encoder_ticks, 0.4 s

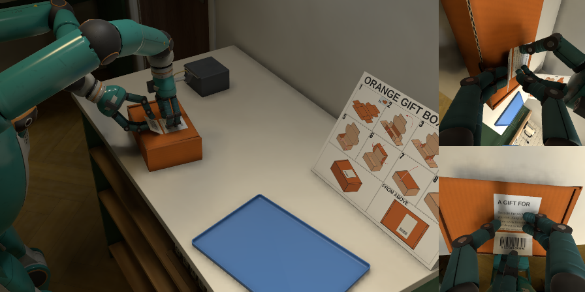R joints 120 24 -121 69 132 -60 138, 532 -12 93, 3 0 -100, 4 -100 0, 36, tips 0 -27 146, 12 26 147, -12 26 146. L joints 86 41 -84 125 26 -79 -77, 470 -11 106, 74 -25 -63, 64 -6 77, 14, tips 0 16 145, 12 -15 147, -12 -15 147. Torso joints 481. Base. Camera 130 -1244 947, 33 73 -60, 91 -42 -1
3418,2322,670,2834,3546,1371,3617,36,0,-27,146,12,26,147,-12,26,146,3031,2512,1088,3469,2342,1147,1168,14,0,16,145,12,-15,147,-12,-15,147,481,0,0,2048

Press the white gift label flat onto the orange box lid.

3414,2321,670,2831,3547,1372,3614,36,0,-27,145,12,26,147,-12,26,146,3030,2509,1087,3496,2336,1120,1181,14,0,15,145,12,-15,146,-12,-15,147,480,0,0,2048
